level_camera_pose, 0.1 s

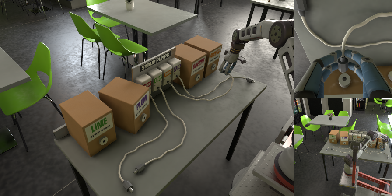R 505 767 1193, -10 99 11, -74 0 -67, 5, tips 18 -9 147, 18 11 148, -18 19 146, -18 -19 146. Camera 836, -1 64 77, 100 1 0
R626692548490599511426500433005t500500500i500500500m500500500r500500500

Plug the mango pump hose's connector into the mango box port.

R625692549491599511426500432000t500539470i500446452m500449462r500551462
